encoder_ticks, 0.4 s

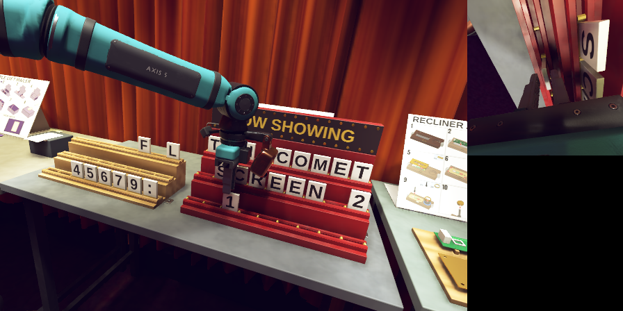R joints 59 0 106 0 73 43, 367 -506 98, 0 0 -100, 98 -21 0, 20. Camera -261 -570 400, 94 9 -32, 12 -99 9
2718,2052,3253,2049,2884,2537,20

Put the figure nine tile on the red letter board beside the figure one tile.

2643,1973,3313,2049,2904,2611,20
